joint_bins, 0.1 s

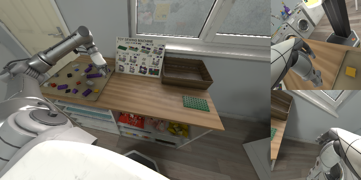R joints 35 124 -37 118 -84 47 -140, 464 -470 248, 0 0 -100, 97 -26 0, 104, tips 9 -10 133, 25 112 135, 7 113 135, -11 113 131. L joints 30 78 -13 103 123 -102 -78, 483 441 135, 0 -1 -100, 38 92 0, 25, tips 15 -22 122, 17 -80 124, 7 -47 80, -11 -43 71. Torso joints 638. Base. Head 24 48. Camera 125 32 535, 61 27 -74, 41 -91 0

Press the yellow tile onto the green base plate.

128 128 128 128 128 128 128 255 128 128 128 128 128 128 128 128 128 128 128 128 136 133 114 127 132 127 112 63 128 128 128 128 128 128 128 128 128 128 128 128 128 128 128 128 128 128
